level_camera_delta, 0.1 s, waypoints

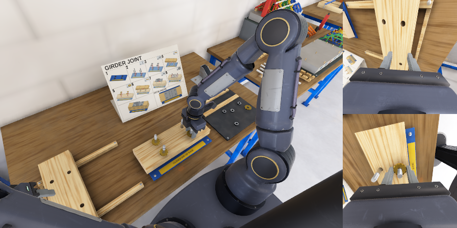R 112 684 478, 0 100 0, 51 -1 -86, 36. L -404 662 184, 27 90 34, -76 42 -50, 42. Base. Camera 760, 3 76 65, 100 -3 0

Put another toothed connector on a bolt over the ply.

R500515500500500500490 L500500500500500499499 B500500500
